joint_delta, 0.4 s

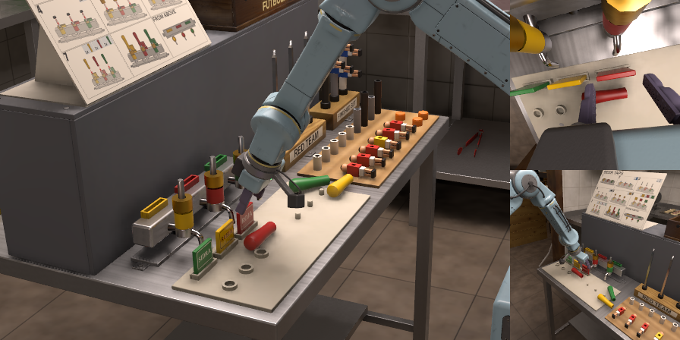R joints -6 48 -3 100 -2 8 3, 669 37 79, 42 -1 -91, 0 -100 1, 63. Torso joints 576. Base. Camera 8 1260 741, 42 -82 -39, -89 -44 -4

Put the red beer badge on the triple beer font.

R501532501475503491503500 B500500500
